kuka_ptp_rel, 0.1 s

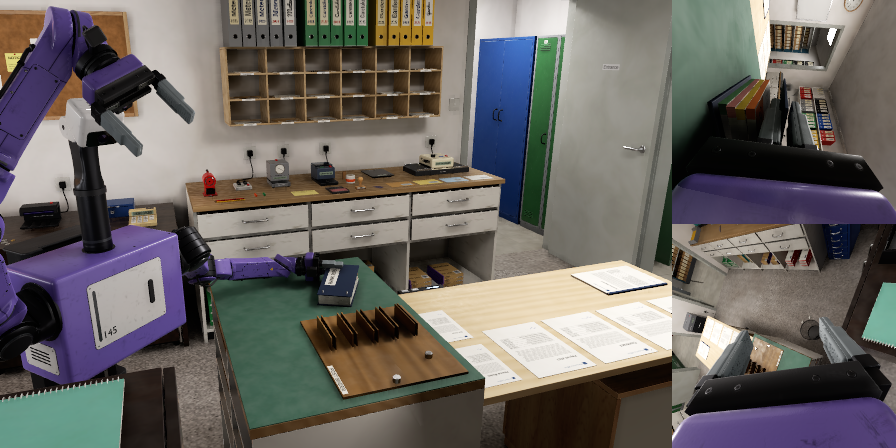R joints 149 24 107 64 42 141 14, 419 -128 676, 73 13 -67, -19 -90 -38, 94. L joints 132 143 64 63 146 54 -37, 205 839 61, 91 40 -1, 6 -11 99, 14. Torso joints 744. Base. Camera 1065 -738 782, -46 84 -30, 88 48 -1

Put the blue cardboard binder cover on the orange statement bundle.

R: PTP_REL {A1 0.03, A2 0.07, A3 0.01, A4 0.07, A5 0.01, A6 0.03, A7 0.00}
L: PTP_REL {A1 -3.21, A2 0.89, A3 0.88, A4 2.46, A5 -0.30, A6 -1.23, A7 2.53}
